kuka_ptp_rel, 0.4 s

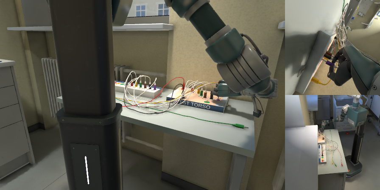R joints -20 37 29 67 -57 79 -8, 386 -458 70, 96 10 -27, -12 99 -4, 1, tips 18 35 106, 18 57 107, 6 46 62, -10 43 55, -22 42 50. Torso joints 770. Base. Camera -494 -178 338, 94 10 -32, 11 -99 1

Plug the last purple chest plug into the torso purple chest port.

PTP_REL {A1 0.31, A2 -0.26, A3 -0.35, A4 -0.97, A5 -0.09, A6 0.24, A7 -0.90}
GRIP(0.0)
